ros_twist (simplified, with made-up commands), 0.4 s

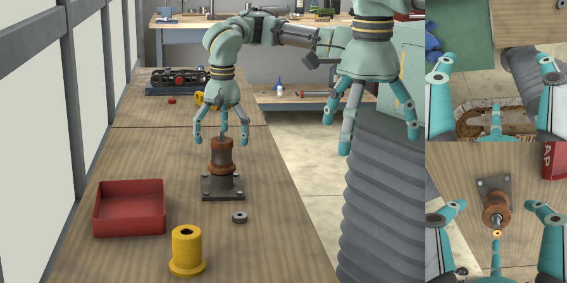R 394 -361 1002, -1 0 -100, 44 -90 0, 111, tips 0 -65 147, 55 31 147, -54 31 147. L 421 151 1173, 0 0 -100, 0 -100 0, 142, tips 0 82 147, 71 -41 147, -71 -41 147. Base. Camera 1002 746 1448, -44 -83 -34, -89 46 0

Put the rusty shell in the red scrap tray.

right_twist: {linear: {x: 0.002, y: -0.001, z: -0.052}, angular: {x: 0.00, y: 0.00, z: 0.00}}
right_gripper: {position: 0.081}
right_thumb: {thumb_x: 0.000, thumb_y: 0.025, thumb_z: 0.000}
right_index: {index_x: -0.030, index_y: -0.019, index_z: 0.000}
right_middle: {middle_x: 0.030, middle_y: -0.017, middle_z: 0.000}
left_twist: {linear: {x: 0.000, y: 0.000, z: 0.000}, angular: {x: 0.00, y: 0.00, z: 0.00}}
left_gripper: {position: 0.142}
left_thumb: {thumb_x: 0.000, thumb_y: 0.000, thumb_z: 0.000}
left_index: {index_x: 0.000, index_y: 0.000, index_z: 0.000}
left_middle: {middle_x: 0.000, middle_y: 0.000, middle_z: 0.000}
cmd_vel: {linear: {x: 0.000, y: 0.000}, angular: {z: 0.000}}
